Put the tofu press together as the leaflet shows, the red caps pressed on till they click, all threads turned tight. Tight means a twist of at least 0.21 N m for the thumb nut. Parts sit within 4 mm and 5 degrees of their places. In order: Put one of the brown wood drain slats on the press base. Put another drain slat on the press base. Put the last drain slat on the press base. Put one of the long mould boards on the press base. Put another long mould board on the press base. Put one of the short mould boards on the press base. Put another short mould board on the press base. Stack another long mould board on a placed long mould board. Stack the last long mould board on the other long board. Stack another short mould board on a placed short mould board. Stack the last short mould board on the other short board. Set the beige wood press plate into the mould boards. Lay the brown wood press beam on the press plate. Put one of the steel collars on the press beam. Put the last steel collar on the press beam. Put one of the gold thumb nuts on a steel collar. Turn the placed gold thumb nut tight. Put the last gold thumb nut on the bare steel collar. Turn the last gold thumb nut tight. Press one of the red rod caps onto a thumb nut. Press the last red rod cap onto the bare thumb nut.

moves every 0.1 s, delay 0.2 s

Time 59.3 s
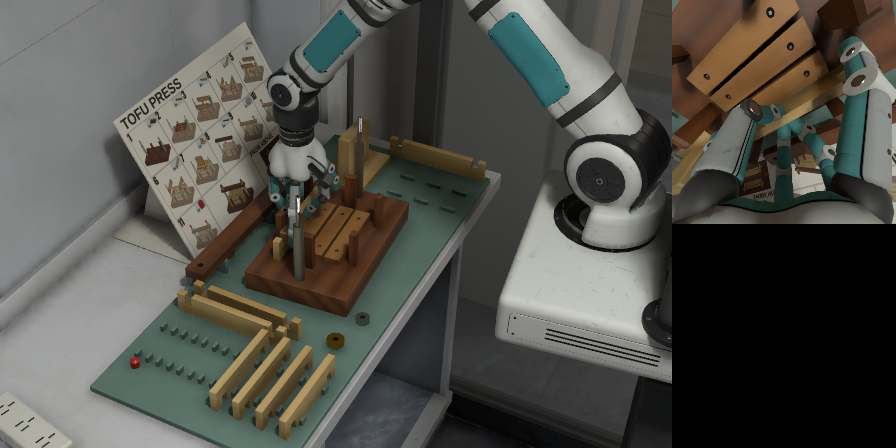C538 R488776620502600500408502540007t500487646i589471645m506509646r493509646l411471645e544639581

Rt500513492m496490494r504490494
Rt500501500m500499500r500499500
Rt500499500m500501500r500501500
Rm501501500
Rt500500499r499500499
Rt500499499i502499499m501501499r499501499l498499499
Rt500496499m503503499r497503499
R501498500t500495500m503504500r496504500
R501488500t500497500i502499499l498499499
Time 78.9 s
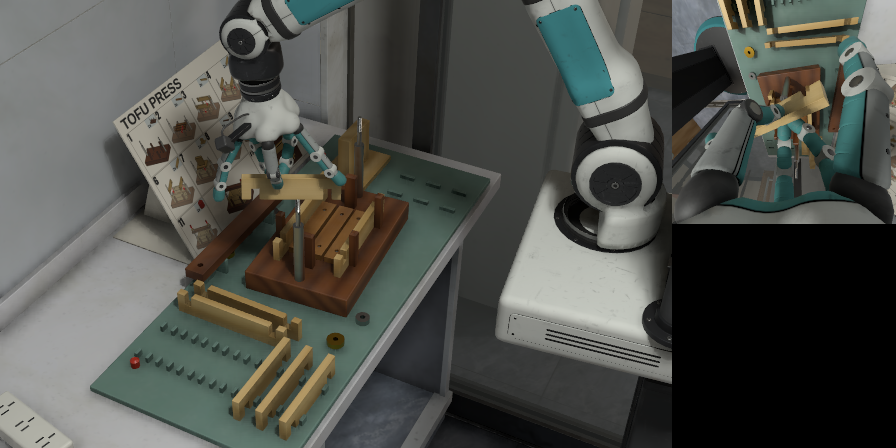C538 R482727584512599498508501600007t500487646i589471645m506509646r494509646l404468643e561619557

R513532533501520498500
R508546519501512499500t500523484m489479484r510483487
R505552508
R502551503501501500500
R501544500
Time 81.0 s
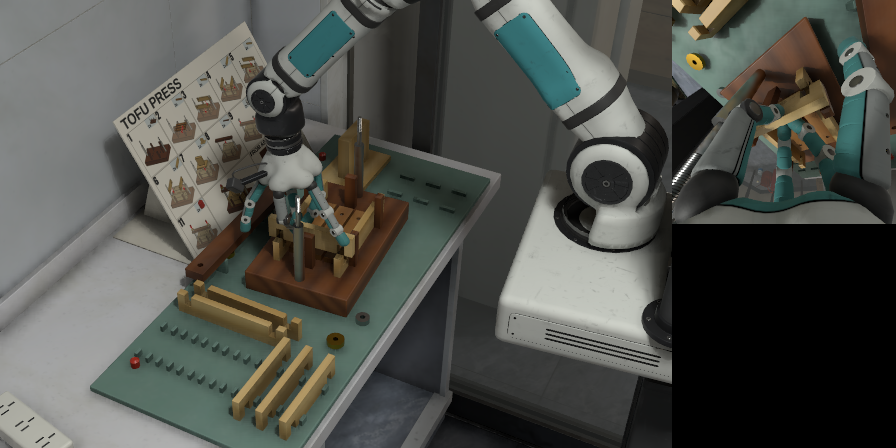C538 R488767598514599494541500591007t500487646i589471645m507509646r494509645l404468643e545633570

R501504501501500501500
R501503500
R502503499500500501500
R501503500500500501500
R500503501
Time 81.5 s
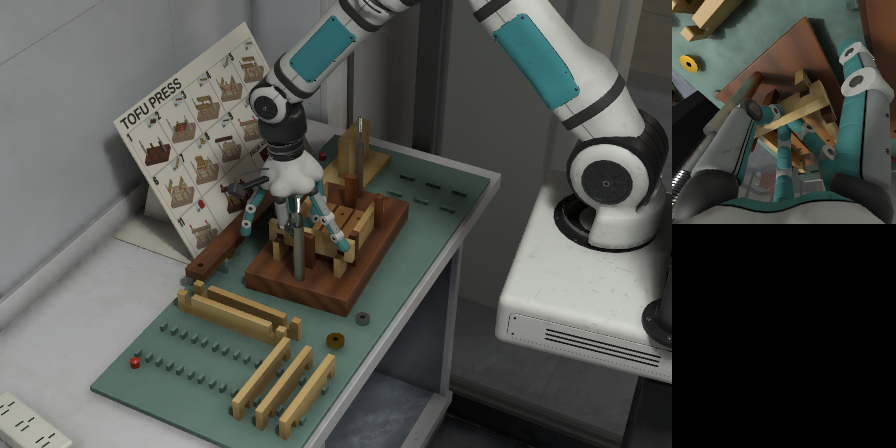C538 R488769598512599495541500591007t500487646i589471645m507509646r494509645l404468643e544633571

hold
R503501500
Rm490477483r508483487
R500501501
R499501501
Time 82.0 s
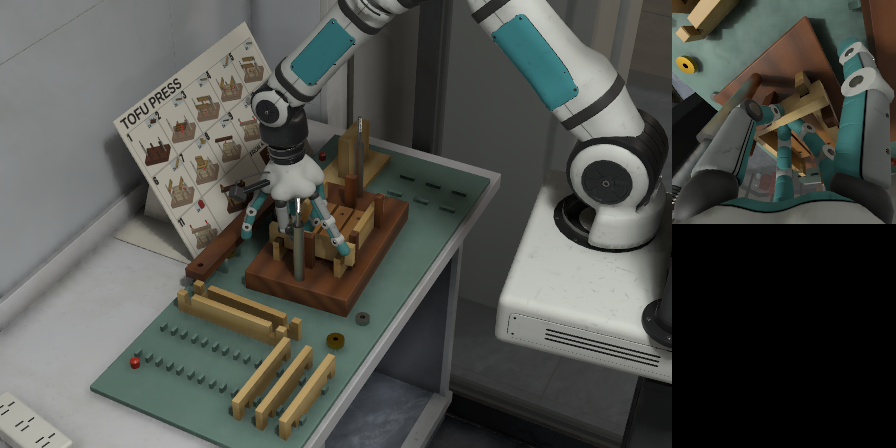C538 R488771598512599495541500591007t500487646i589471645m507509646r494509645l404468643e544634571

R500501500500500499500
R501501500499500499500
R500502501499500499500
R500503501
R500504500500500499500
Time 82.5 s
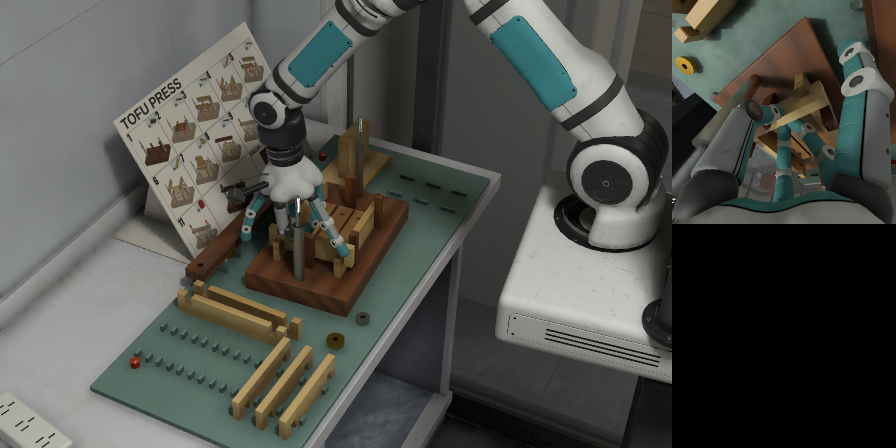C538 R488772598513599494541500591007t500487646i589471645m507509646r494509645l404468643e542635572

R501504500
R502504500m491477483r507483488
R502504500
R501503500
hold
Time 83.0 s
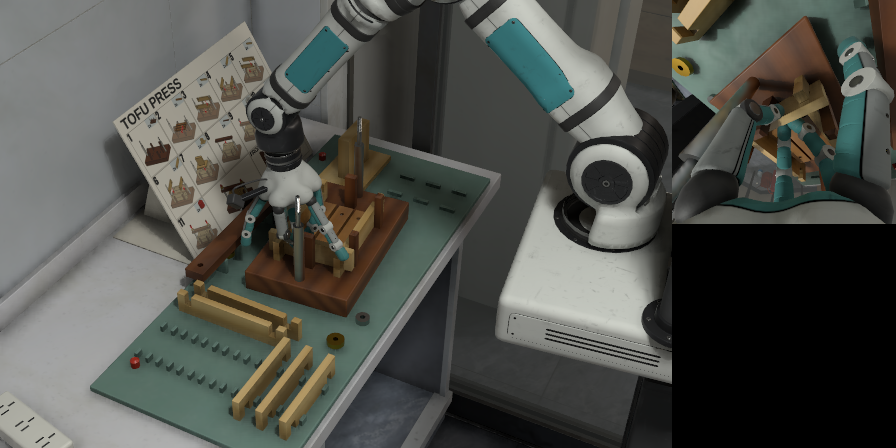C538 R488775598514599494541500591007t500487646i589471645m507509646r494509645l404468643e541637572

R501500500
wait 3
Rt500513492m494487491r504490494l498500499
Rt500501499m499499499r500499499l499500500
Rt500499500m500501500r500501500
Rm501500500r500501500
Rt500500499m501500500r500500499
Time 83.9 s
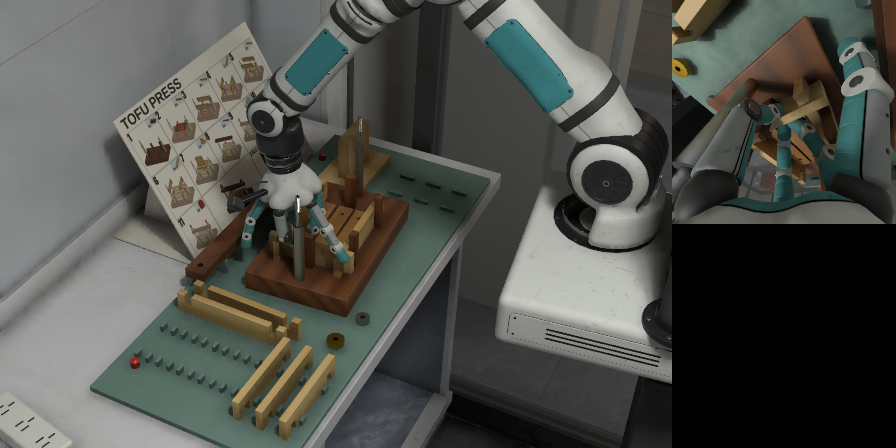C538 R488775598514599494541500591009t500486646i589471645m507510646r493510646l404469642e540638572

Rt500500499m501500499r499500499l501500501
Rt500496499i503499499m503504499r497503499l499499499
R501497501t500495500m504504499r497504500l498499499
R501487501t500496500
R501474500t500499501i510497494m502503501r498502501l494498496
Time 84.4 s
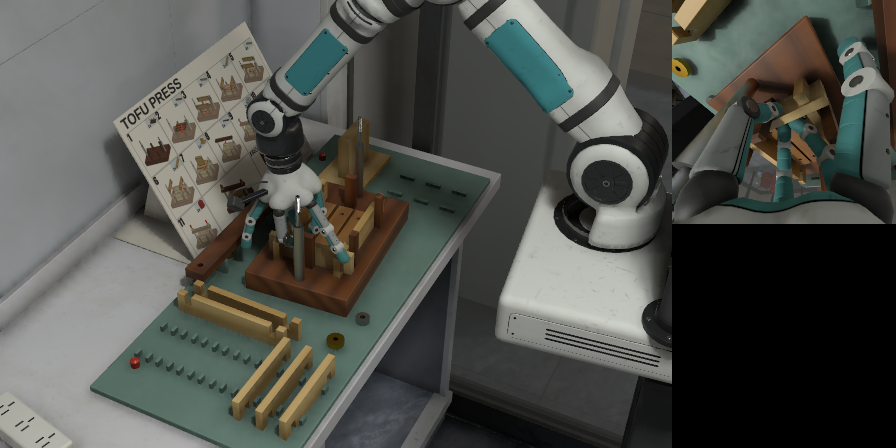C538 R488775598514599494541500591015t500483646i591471645m509512646r492512645l405468643e541637572

R501459500i513496492r499501501l489497492
R501448500i513496492r499501501l491498494
R501442500i512496491l489497491
R500441498499499499500i508497493
R499442491499494500500l493497493
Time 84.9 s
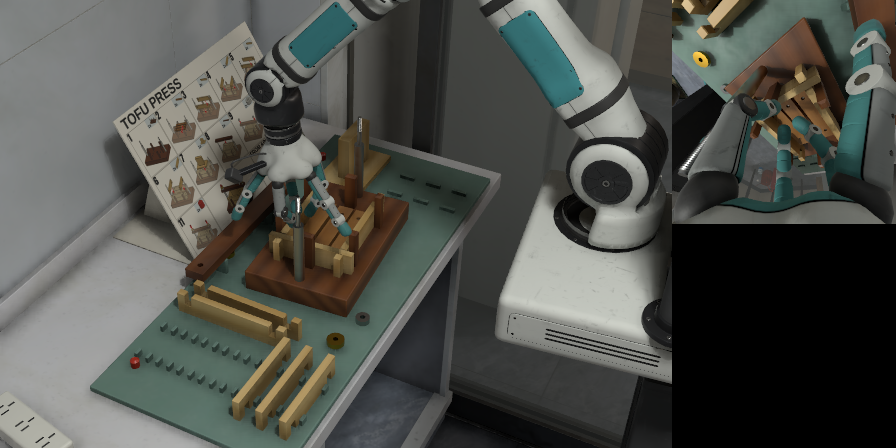C538 R488755598514599494541500591022t500481647i605466636m511516646r489515646l396466637e551627567

R497448481500489501500i504499496l495498496
R494469466500480501500
R491494453500472501500
R489514449500469501500
R489524449499469502500
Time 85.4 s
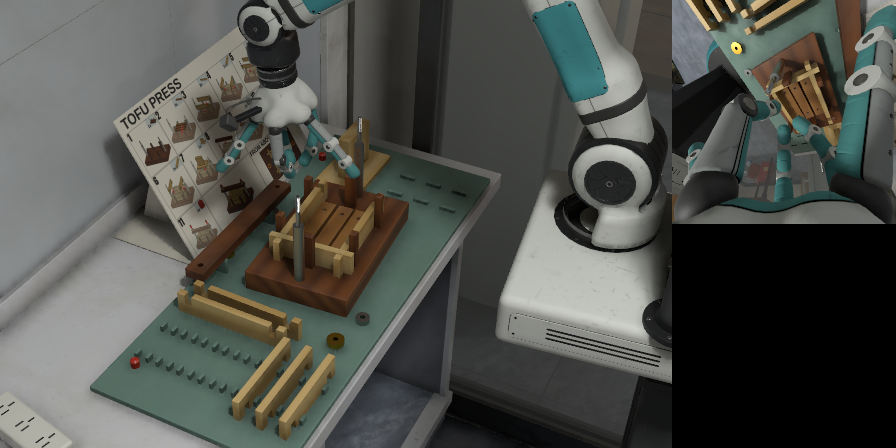C538 R485731587513599497518500598022t500481647i609465633m511516646r489515646l388463629e560619557

R491528449499470501500
R491528450500470501500
R491529450500469501500
R491529450500470500500
R490529451500470500500
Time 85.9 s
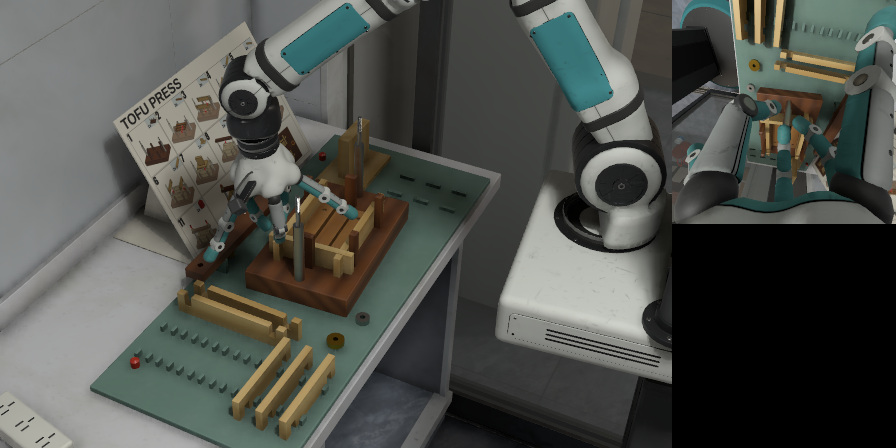C538 R479745558511599505460500592022t500481647i609465633m511516646r489515646l387463629e552623547

R490530452500471500500
R492534456501474499500
R493538462501477499500
R496538475500484499500
R499534487500491500500
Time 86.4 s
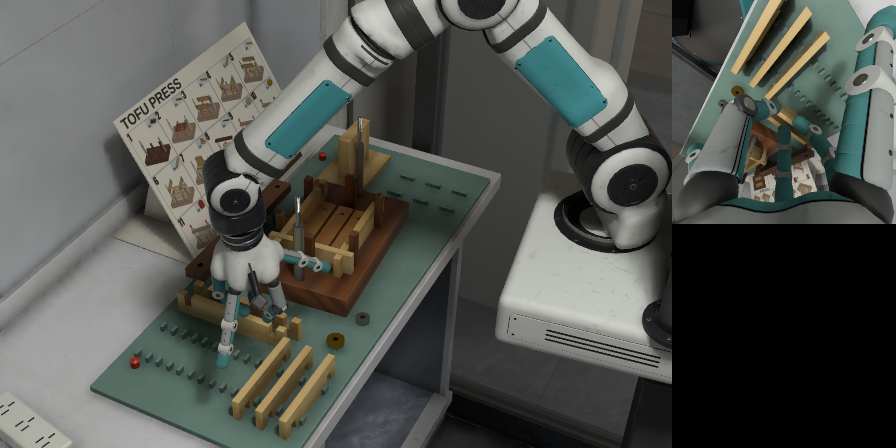C538 R473764533509599513418500557022t500481647i609465633m511516646r489515646l387463629e539633534

R500526495
R501517499
R501508500
hold
hold
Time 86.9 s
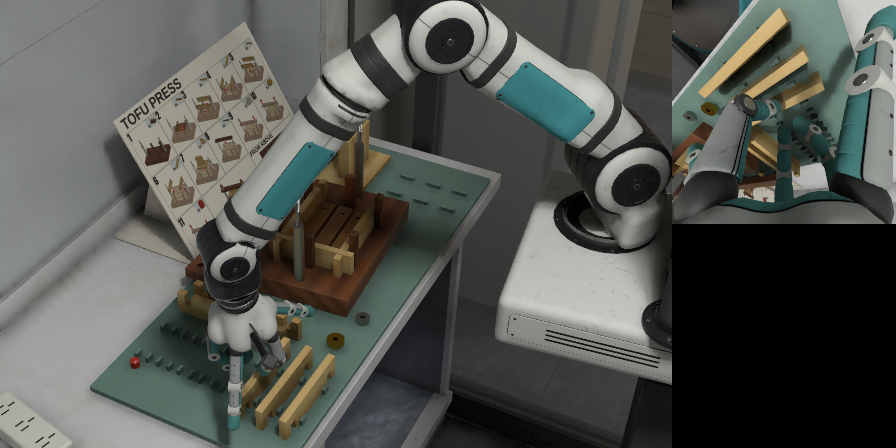C538 R472779527508599514412500547022t500481647i609465633m511516646r489515646l387463629e533640531

hold
hold
hold
R502499501
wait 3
R501505501
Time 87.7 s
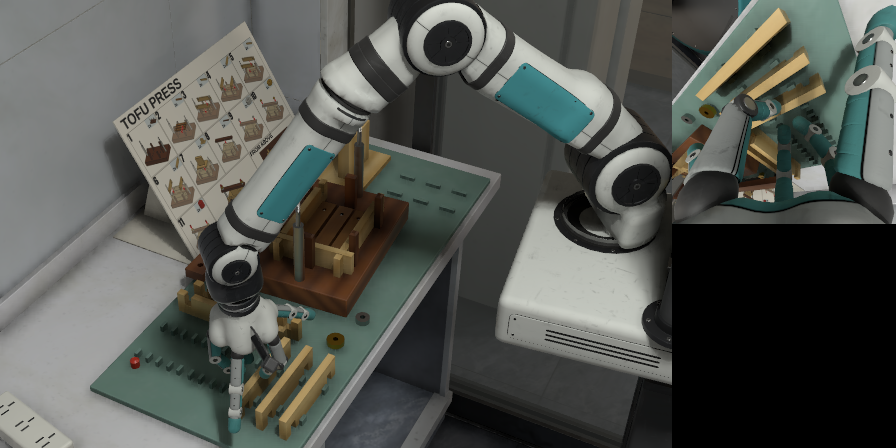C538 R472779527507599514412500547022t500481647i609465633m511516646r489515646l387463629e533640531

R501512501
R501514501
R501511501
R501506501
hold
